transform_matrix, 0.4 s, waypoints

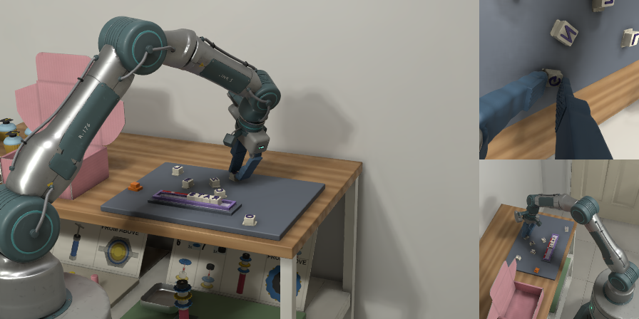R 604 -310 43, 31 31 -90, 64 64 43, 19. Base. Camera -1210 -671 739, 92 18 -34, 18 -98 -2
matrix: -0.707 0.637 0.307 0.604 0.707 0.638 0.305 -0.310 -0.002 0.433 -0.901 0.043; gripper: 0.019
base: 0.000 0.000 0.000

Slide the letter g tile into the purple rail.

matrix: -0.624 0.713 0.319 0.583 0.781 0.567 0.260 -0.313 0.005 0.412 -0.911 0.076; gripper: 0.017
